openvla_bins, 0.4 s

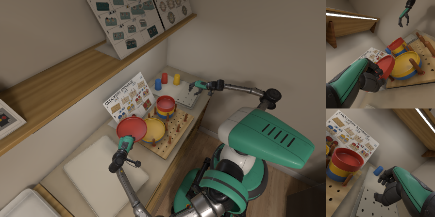R 231 -129 1196, -35 44 82, -76 -65 3, 32, tips 15 23 124, 21 70 125, 4 70 125, -12 70 122, -27 73 109. L -190 209 951, 2 17 99, -18 97 -16, 0, tips 17 -41 123, 21 -58 126, 3 -51 125, -13 -50 122, -27 -51 109. Base. Camera 1895, 4 -65 -75

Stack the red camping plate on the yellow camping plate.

128 128 128 128 128 128 85 128 128 128 128 128 128 128 128 128 128 128 128 128 128 128 183 96 153 129 159 170 0 128 128 128 128 128 128 128 128 128 128 128 128 128 128 128 128 128 128
